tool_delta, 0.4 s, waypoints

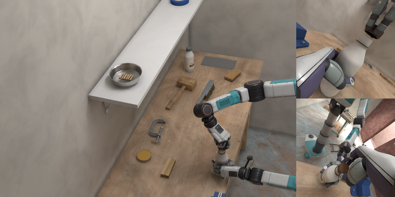R 251 1446 1318, 0 100 0, 77 0 -64, 28, tips 15 22 122, 25 65 123, 5 66 123, -8 28 65, -17 31 56. L 241 1582 1334, -35 28 90, 94 3 35, 45, tips 16 -14 122, 21 -77 123, 4 -70 123, -12 -75 119, -28 -76 107. Camera 1661, -5 64 76, 100 8 0

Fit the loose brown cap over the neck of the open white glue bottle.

R497503503499502500485t504534487i496481494m500484493r500500500l501500501 L500500500500500500485t494471492i500510499m500517494r500507499l501505500
